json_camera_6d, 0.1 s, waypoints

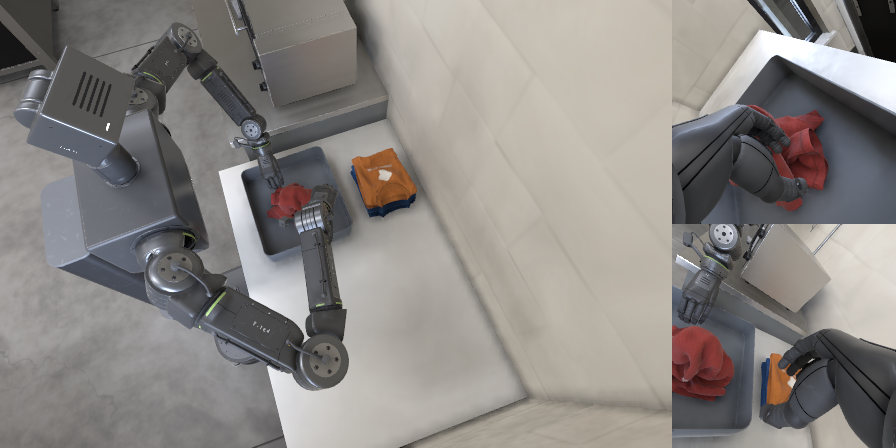R -41 -51 1017, 7 26 96, 10 -96 26, 44, tips 13 11 104, 18 67 105, 3 68 105, -10 68 102, -23 69 92. L -224 -153 1296, 12 37 92, -25 -89 39, 39, tips 13 -13 104, 17 -65 106, 3 -65 105, -10 -66 102, -23 -68 92. Base. Camera 1208, -5 -40 -92
{"right": {"position": [-0.041, -0.051, 1.017], "rotation": [-0.993, -0.079, 0.092, 0.100, -0.961, 0.258], "gripper": 0.044, "thumb": [0.013, 0.011, 0.104], "index": [0.018, 0.067, 0.105], "middle": [0.003, 0.068, 0.105], "ring": [-0.010, 0.068, 0.102], "little": [-0.023, 0.069, 0.092]}, "left": {"position": [-0.224, -0.153, 1.296], "rotation": [-0.959, 0.282, 0.018, -0.253, -0.887, 0.386], "gripper": 0.039, "thumb": [0.013, -0.013, 0.104], "index": [0.017, -0.065, 0.106], "middle": [0.003, -0.065, 0.105], "ring": [-0.010, -0.066, 0.102], "little": [-0.023, -0.068, 0.092]}, "base": [0.000, 0.000, 0.000]}

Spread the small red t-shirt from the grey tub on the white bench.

{"right": {"position": [-0.040, -0.050, 1.017], "rotation": [-0.992, -0.082, 0.096, 0.104, -0.963, 0.248], "gripper": 0.044, "thumb": [0.013, 0.011, 0.104], "index": [0.018, 0.067, 0.105], "middle": [0.003, 0.068, 0.105], "ring": [-0.010, 0.068, 0.102], "little": [-0.023, 0.070, 0.092]}, "left": {"position": [-0.215, -0.143, 1.340], "rotation": [-0.964, 0.258, 0.060, -0.217, -0.898, 0.382], "gripper": 0.039, "thumb": [0.013, -0.014, 0.104], "index": [0.018, -0.065, 0.106], "middle": [0.003, -0.065, 0.105], "ring": [-0.010, -0.066, 0.102], "little": [-0.023, -0.068, 0.092]}, "base": [0.001, 0.000, 0.000]}
